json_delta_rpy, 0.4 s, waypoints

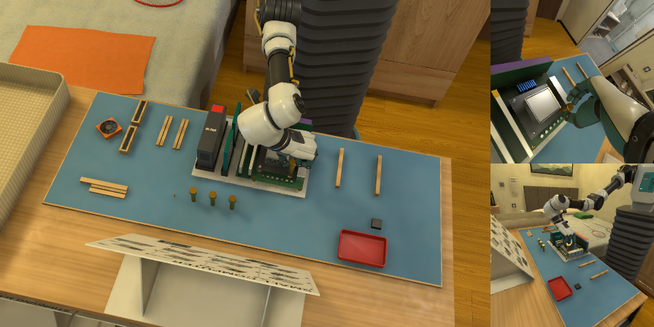R 555 -243 100, 0 1 -100, -14 99 1, 21, tips 15 29 125, 24 65 126, 6 65 125, -10 41 66, -21 39 59. Base. Camera 1211 -505 1113, -54 12 -83, 15 99 5

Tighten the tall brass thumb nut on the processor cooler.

{"arm": {"position": {"x": 1.1, "y": -0.1, "z": -0.3}, "rotation": {"roll": -0.1, "pitch": 0.1, "yaw": -0.2}, "grip": 0.15, "thumb": {"thumb_x": 0.0, "thumb_y": 5.0, "thumb_z": 0.0}, "index": {"index_x": 0.0, "index_y": -6.0, "index_z": 0.0}, "middle": {"middle_x": 0.0, "middle_y": -5.0, "middle_z": 0.0}, "ring": {"ring_x": 0.0, "ring_y": 0.0, "ring_z": 0.2}, "little": {"little_x": 0.7, "little_y": 0.2, "little_z": -0.4}}}
